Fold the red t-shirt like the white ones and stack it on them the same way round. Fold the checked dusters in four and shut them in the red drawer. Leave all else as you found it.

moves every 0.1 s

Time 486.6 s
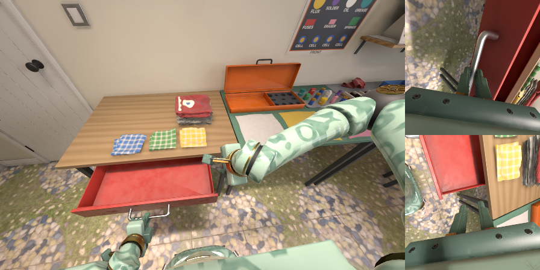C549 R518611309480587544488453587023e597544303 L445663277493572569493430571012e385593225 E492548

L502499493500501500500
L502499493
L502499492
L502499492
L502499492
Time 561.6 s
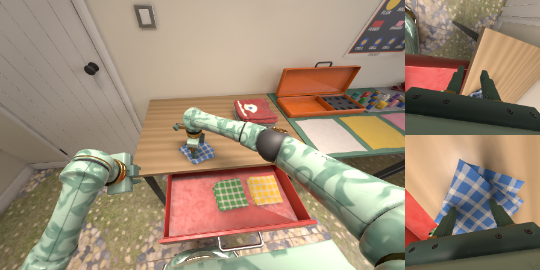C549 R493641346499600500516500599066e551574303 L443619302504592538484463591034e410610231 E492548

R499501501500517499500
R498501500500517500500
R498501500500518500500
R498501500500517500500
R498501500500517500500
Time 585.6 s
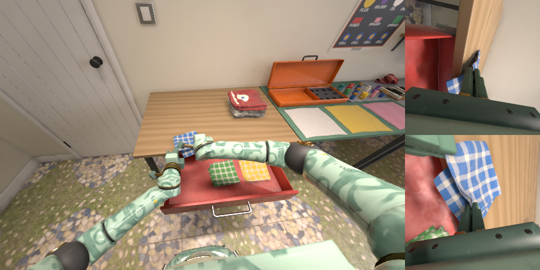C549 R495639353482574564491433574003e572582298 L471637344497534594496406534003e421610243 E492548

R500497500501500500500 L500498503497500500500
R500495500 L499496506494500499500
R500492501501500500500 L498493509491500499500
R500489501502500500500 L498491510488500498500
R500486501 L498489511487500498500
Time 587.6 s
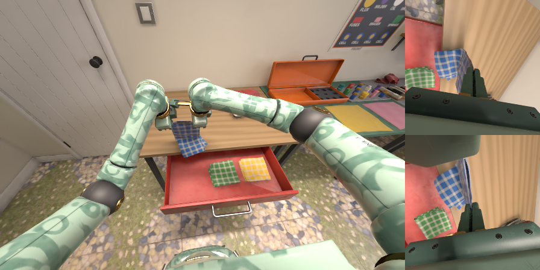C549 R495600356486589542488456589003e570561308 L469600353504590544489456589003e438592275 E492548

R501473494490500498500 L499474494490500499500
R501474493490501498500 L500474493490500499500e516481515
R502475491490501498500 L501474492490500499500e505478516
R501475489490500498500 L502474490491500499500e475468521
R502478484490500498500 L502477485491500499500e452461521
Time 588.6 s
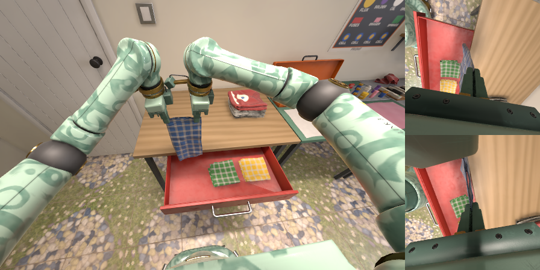C549 R496584340490599511487488598003e569544311 L470585337507599514488487598003e420567288 E492548

R501505491 L500505491
hold
hold
L499501499
hold
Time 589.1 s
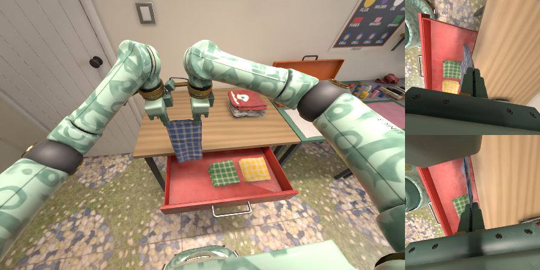C549 R497585339490599509487489599003e569545311 L471586336508599511488490599003e419566287 E492548

hold
hold
hold
hold
hold
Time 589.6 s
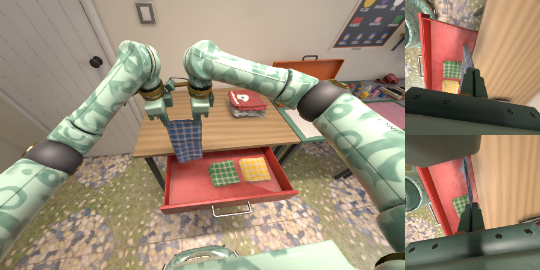C549 R497585339490599510487489599003e569545311 L471586336508599511488490599003e419566287 E492548

hold
hold
hold
hold
hold
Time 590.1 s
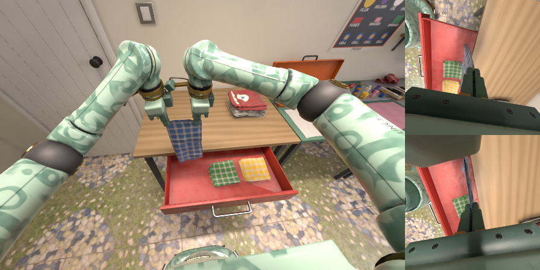C549 R497585339490599510487489599003e569545311 L471586336508599511488490599003e419566287 E492548

hold
hold
R500503501 L499504500
R500509502 L499509501e499504498
R499515503499500500500 L499516502e499506497
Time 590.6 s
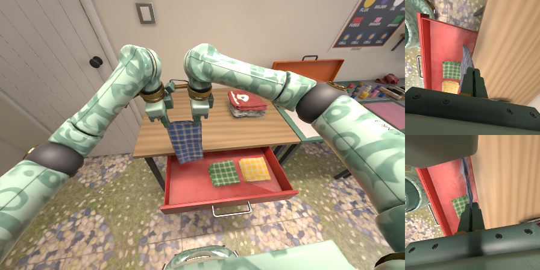C549 R496588339490599509487489599003e569546311 L470588336508599511488490599003e419567287 E492548

R499519502 L498520503499499500500e498508496
R500521502499500500500 L498522502e498510495
R500523500 L498523500e497509495
R500522498 L499522498e495509494
R501521495 L499522495
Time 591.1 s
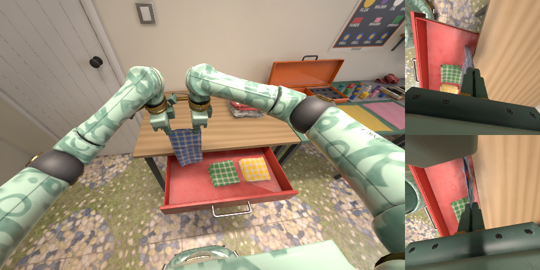C549 R496599340490599508487491599003e568553310 L470600336508599510487491599003e418572284 E492548

R502519491 L500520491501500501500
R503517486501500500500 L501517486
R503515482 L502514482501500501500
R504512480501500500500 L502512480
R504509479501500500500 L502510479501500500500
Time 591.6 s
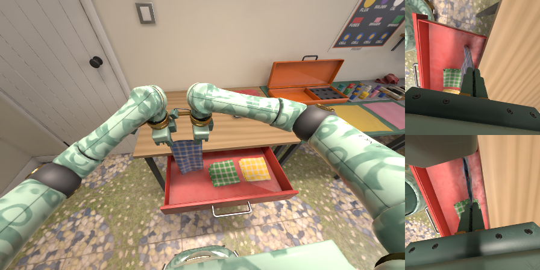C549 R497607332490599510487489599003e572559308 L471608328507599512487489599003e415578280 E492548

R504507478 L502508479
R504507478501500500500 L502507478501500501500e493509491
R504508478 L502507478501500501500
R504508478 L503508478
R504507478501500499500 L503508478
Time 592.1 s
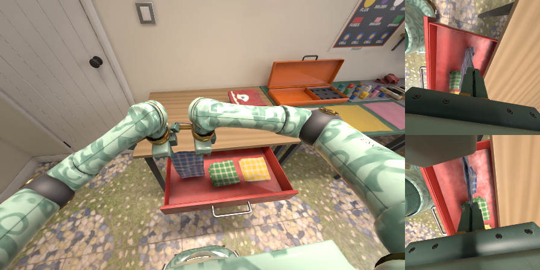C549 R498611321489599512487487598003e576561307 L472611317507599514487487598003e411582275 E492548

R504508478 L502509478500500500500
R504510478 L502510479
R504512479499500500500 L502512480
R504513481498500500500 L502514481499500501500e499511489
R503515482 L502515482498500501500
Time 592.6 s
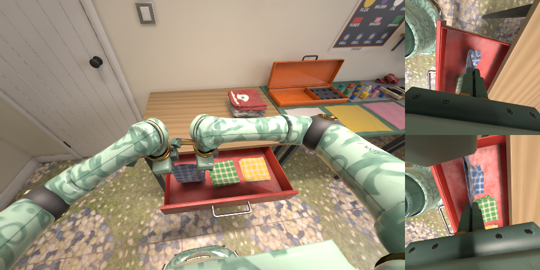C549 R500617311489599511488488598003e577565305 L474618307507599514487487598003e408587270 E492548

R503517483498500499500 L501517483
R503518483498500499500 L501518484498500500500
R503518484498500499500 L501518485498500500500
R503518485498500500500 L501519485498500500500
R503519486497500500500 L501520485498500500500
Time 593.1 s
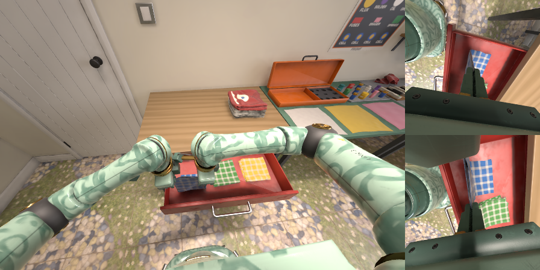C549 R501626303490599508488491599003e578570303 L475627299508599510487491599003e408593264 E492548

R503519486 L501520487498500500500e502514485
R503520487498500499500 L501520488498500500500e503514484
R502520488498500499500 L501520488498500500500
R502520488498500500500 L500520489
R502521489498500500500e502517490 L500521489498500500500
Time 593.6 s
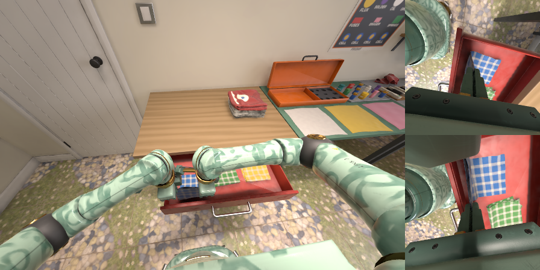C549 R501637297490599504487495599003e578577299 L475637294508599507487494599003e409599256 E492548

R503520490498500500500 L500521490498500500500
R502517492 L500517492
R502513494499500499500 L500513495
L499507497
R501502499
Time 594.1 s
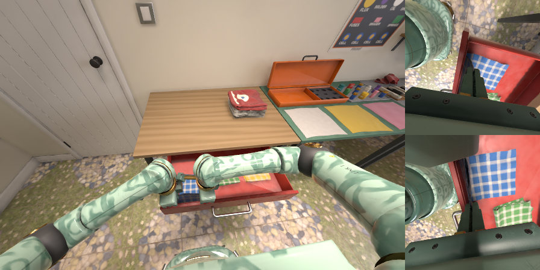C549 R502643294491600502488497599003e578582296 L476644291508599505487496599003e410602251 E492548

R501500499500500500500
R501500499 L499500500499500501500
hold
hold
R501500503 L499500503
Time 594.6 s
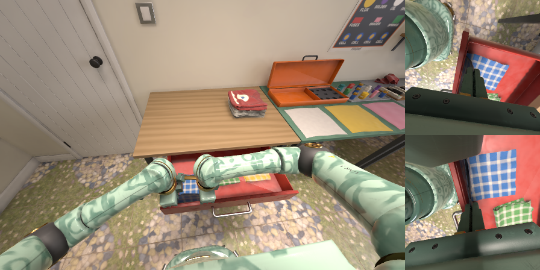C549 R502643294491600502487497599003e579583296 L476644291508600504487497599003e410602252 E492548

R501500506499501500500 L500500507499501500500
R501500510498502500500 L500500511498502500500
R501500513497502499500 L500499514498502500500
R501502514497502499500 L500500516498502499500
R501503514497502499500 L500502516497502499500
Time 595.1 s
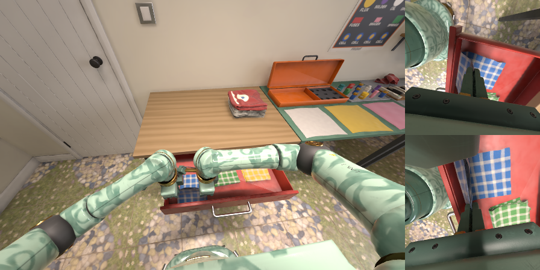C549 R502644300492600499491501600003e578582297 L476644297509600500490501600003e412601256 E492548

R500506512496502500500 L499505514496502500500
R500508512496501500500 L499508513496501500500
R500510511496501500500 L499509513497501500500
R500510511497501499500 L499510512497501500500e510502503
R500511511498500499500 L499510512
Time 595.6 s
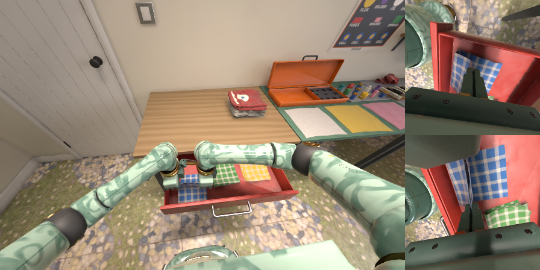C549 R502648306492599492493507599003e576582297 L476649304509599493493508599003e416600259 E492548

R500511512498500500500 L499511512499500500500
R500510512 L499510512499500500500
R499510512499500500500 L499511512498500500500
R499511512499500500500 L499511512
R500512512499500500500 L499511512
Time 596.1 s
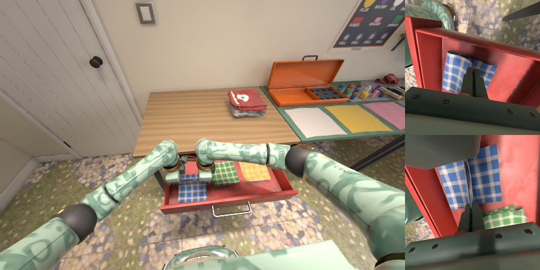C549 R502654313492599489493510599003e573584296 L476655310509599490492510599003e421600262 E492548

R500511512 L499510512
R500511512 L499511513
R500512512501500500500 L499511513501500500500
R500512511 L499511512
R500509509501500500500 L499509509
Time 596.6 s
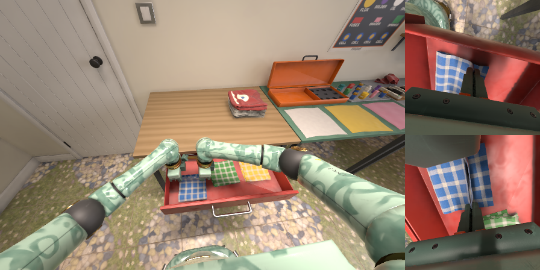C549 R501660319492599490492510599003e569586295 L475661316509599491493510599003e425600264 E492548

R500506507 L499507507
R500503504 L500503504501500500500
hold
R500500499
hold
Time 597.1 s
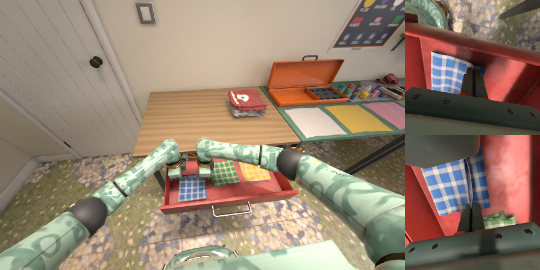C549 R501662320492599490492509599003e568586295 L475662318510599492493509599003e427600265 E492548

hold
hold
R500501501501500500500 L500501501
R500502503 L500502502501500500500
R500504504501500500500 L500504504
R500505505501500500500 L500505505502500501500
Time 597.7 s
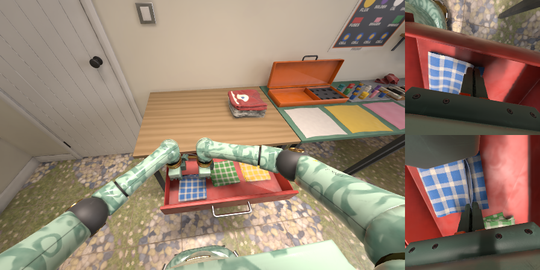C549 R501663321492599491492508599003e567587295 L475664319510599493493508599003e427600265 E492548

R500506506502500500500 L500506507
R500506507503500500500 L500506506503500501500
R500505506503500500500 L500504505503500500500
R500503504503500500500 L500503503503500500500
L500501502
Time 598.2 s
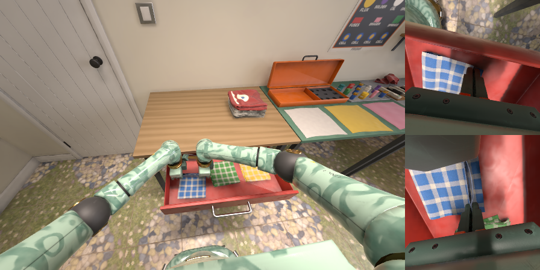C549 R501666324492600496492504600003e566588294 L475666322509600497492503600003e429600266 E492548

hold
hold
R500499500500500501510 L500500500500500500510
R500499500500500501505 L500500500500500500505
R501500499500500500500
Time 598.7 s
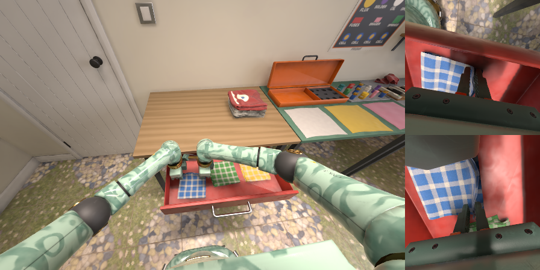C549 R501666324491600496492503600006e566588294 L475666322508600497492503600005e429600266 E492548

hold
R500500500500500500510 L500499500500500500511
R500499500
hold
hold
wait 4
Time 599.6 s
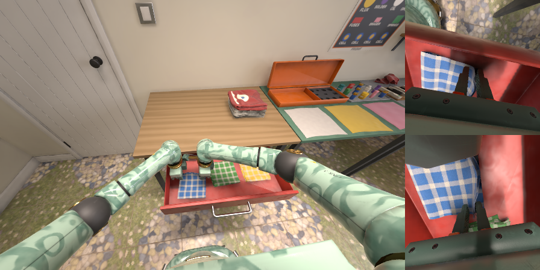C549 R502666324491600496492503600016e567588294 L475666322508600497492503600016e429599266 E492548

R499499502503500500500 L500499501503500500500
R499499504506500500500 L500499504505500500500
R499498507508500501500 L500498506508500500500
R499497509510500501503 L500497508511500500500
R499495509512500501500 L500495509512500501500
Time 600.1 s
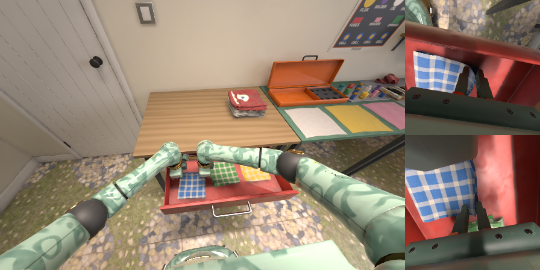C549 R501665327491599507492492599019e568588294 L475666325509599508492492599016e426601264 E492548

R499492508512500501500 L500492509512500501503
R500489507510500501500 L499488507510500501500
R501486505507500501500 L498486505507499501505
R501484503505500500500 L498484503505500501500
R501483502503500500504 L498484501503500500506
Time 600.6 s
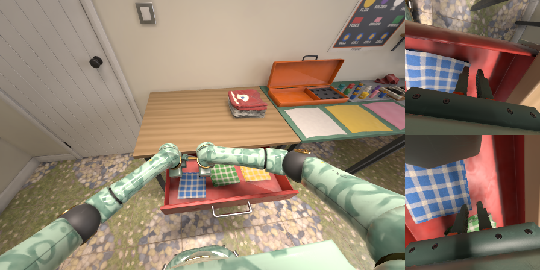C549 R501659330490597522493477597019e572587294 L475660328507597524492477597016e423601261 E492548

R501483501503500500500 L498483500502500500500
R501483500502500500505 L497483500502500500500
R502484500 L497483499
R503484499 L497484498500500500503
R503484498 L497484497
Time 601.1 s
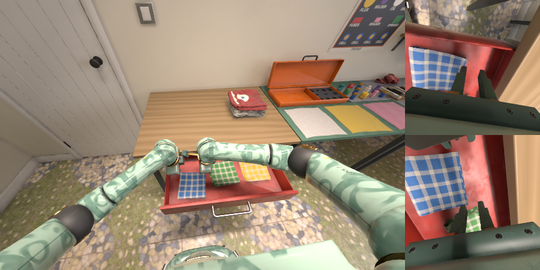C549 R502651331490596525493474596024e575584296 L473651328507596526492474596025e419600261 E492548

R504484497500500500503 L497484497
R504484497 L497483496
R504484496 L496484496500500500503
R504484495 L496484495
R505485495500500500503 L496485494
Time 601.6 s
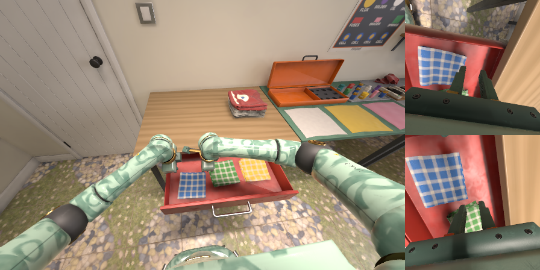C549 R504642329489596525493474596027e579581297 L472643326507596527492474596028e416599261 E492548

R506485495 L496485494
R506485495 L495486494
R505488495 L496488494
R503492496 L498492496500500500503
R502496498 L499496498
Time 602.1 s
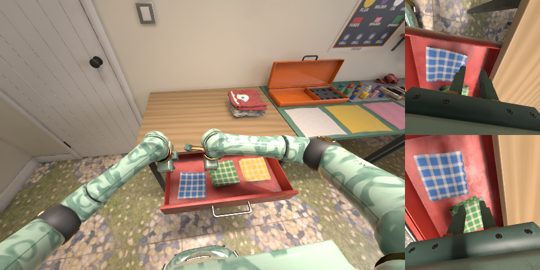C549 R507636327489596525493474596030e583578298 L470636323507596527492474596031e413598261 E492548

hold
hold
hold
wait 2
R503499494501499500500 L498497498
R506499489 L495495497501499501504
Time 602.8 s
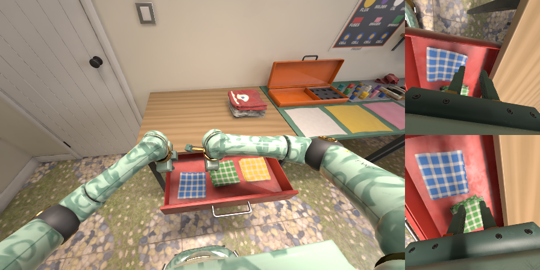C549 R508635325489596526492473596030e584577297 L469635323507596527492474596031e413597261 E492548

R511500482502499499500 L492493495502498501500
R513500478502498499500 L490491494502498500504
R515500476502498499500 L488491493502498500500
R515500476502498499500 L488491493502498501504
R515500476502498499500 L488491493502498501500
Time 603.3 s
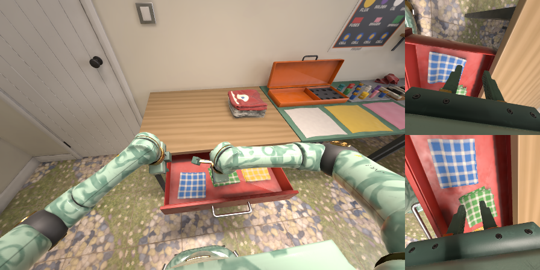C549 R515635314490595529489470595030e591578294 L463631320505595531489470595043e407597258 E492548

R515501476502498499500 L488490494502498501503
R515501476503499499500 L488491494502498501500
R515501476503499499500 L488492493502498500500
R516502477504500499500 L488493493502499500500
R516503477504501499500 L488493493503500500505
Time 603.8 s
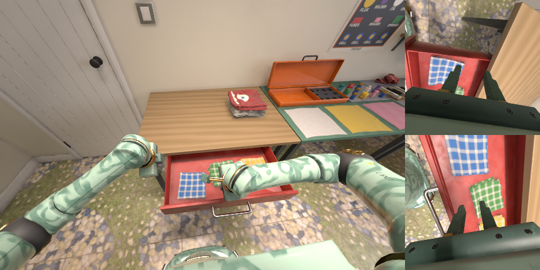C549 R522636301491593535487464592030e599580288 L457627317504594535486466593051e401595255 E492548

R516504477504502499500 L488493494e490499490
R516504478505502499500 L487492493502500501500
R515506478505502499500 L488493493502500501500
R514507478505502499500 L488493493503500501505
R512509477504502499500 L488493493
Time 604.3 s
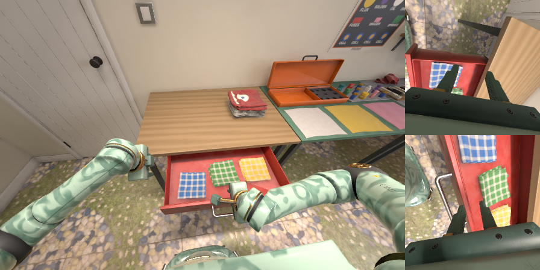C549 R530639290493590543489457589030e604585280 L450623313503592539487462591056e395594249 E492548

R510511477504501499500e503510487 L487493493502500500500
R508515478 L487494493502500500500
R506518480 L489494493502500501503
R505521482 L491495494502500501500
R504522484 L492495495
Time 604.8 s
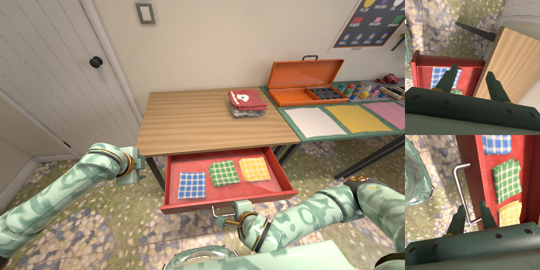C549 R534649279495589545489454588030e605589274 L444620310502591542487458590059e389591244 E492548

R502519488 L493496496501500500500
R500514492 L494497497
R500507495
R500502498
hold
hold
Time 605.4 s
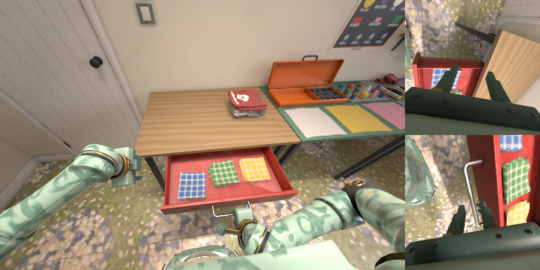C549 R534654276494589545489454588030e605592271 L443619309502590543487458590059e387590243 E492548

hold
R500502501
R500505503
R499508504500501500500
R499510505e496499505
R499511506
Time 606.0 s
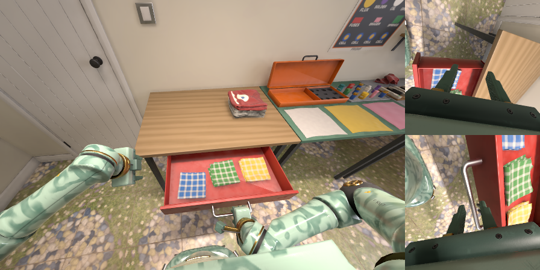C549 R534657278495589545490455588030e604592272 L443619309502590543487458590059e387590243 E492548

R499511506
R500512505
R500511505
R499509504
R499506503
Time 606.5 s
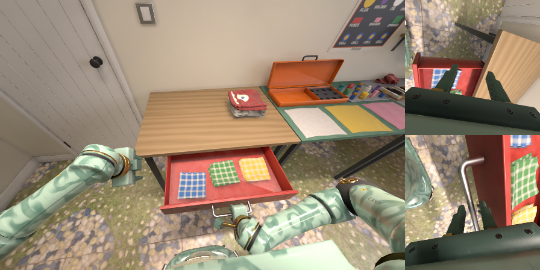C549 R533663281495589545490454588030e602592274 L443619309502590543487458590059e387590243 E492548

R500503502
hold
hold
hold
R500500499500500500491
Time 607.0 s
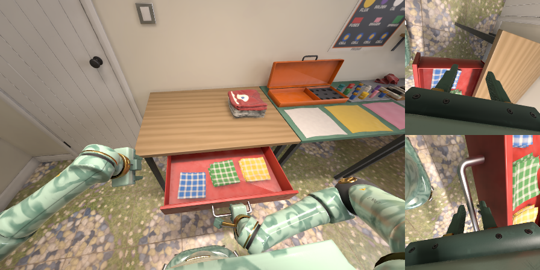C549 R533664281495589545490454588029e602592274 L443619309502590543487458590059e387590243 E492548

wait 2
R500499500
R500499500500500500490
hold
R500500500500500500497
hold
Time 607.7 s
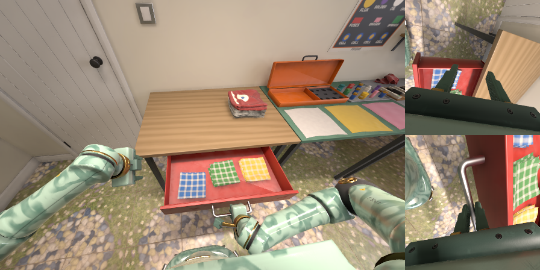C549 R533664281495589545490455589012e602592274 L443619309502590543487458590059e387590243 E492548

R500500500500500500494
hold
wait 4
R500500502
R499500504
R499500508
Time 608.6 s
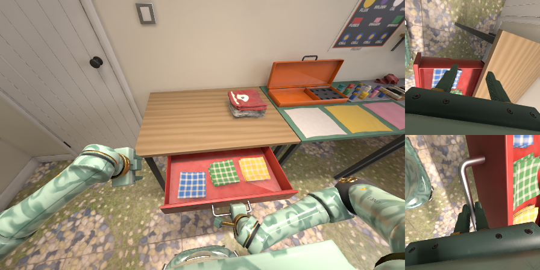C549 R533664282495589545490455589012e602592274 L443619309502590543487458590059e387590243 E492548

R499500511
R498500516
R498500519
R497500523
R497500526
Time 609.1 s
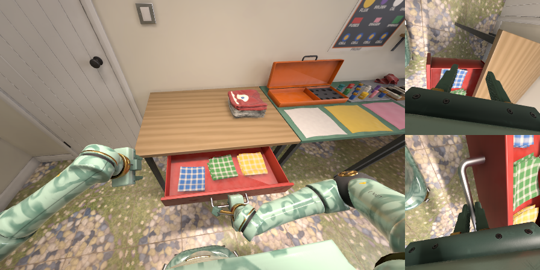C549 R532664291495589545490455589012e602589278 L443619309502590543487458590059e387590243 E492548

R496500527
R496500527 L500500500
R496500526
R496500527
R496500527
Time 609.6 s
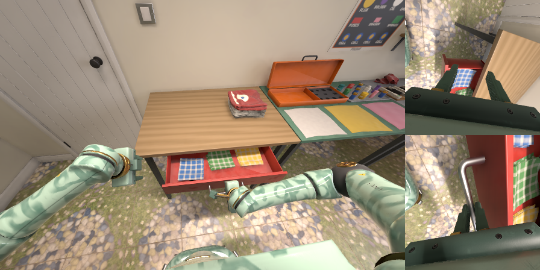C549 R531664305495589545490455589012e600586283 L443619309502590543487458590059e387590243 E492548

R496500527
R496500526
R496500526
R496501526
R496501526
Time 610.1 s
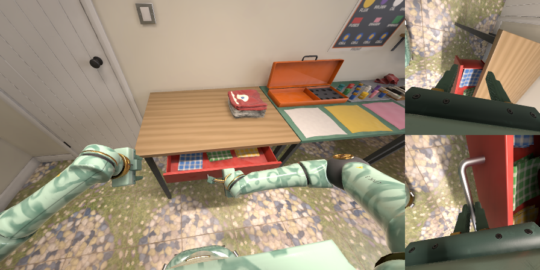C549 R529664319495589545490455589012e597583287 L443619309502590543487458590059e387590243 E492548

R495501526
R495501526
R495501525
R495501524
R495501523
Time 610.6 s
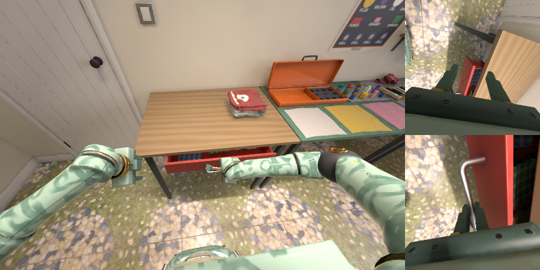C549 R528664332495589545490455589012e593581291 L443619309502590543487458590059e387590243 E492548

R496501521
R496501518
R496501514
R496501511
R497501509
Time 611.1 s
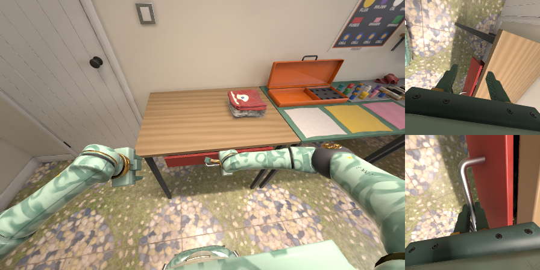C549 R527664340495589545490455589012e590580294 L443619309502590543487458590059e387590243 E492548

R497501506501501500500
R498501503
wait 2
R498501500
R497501502
R497501504
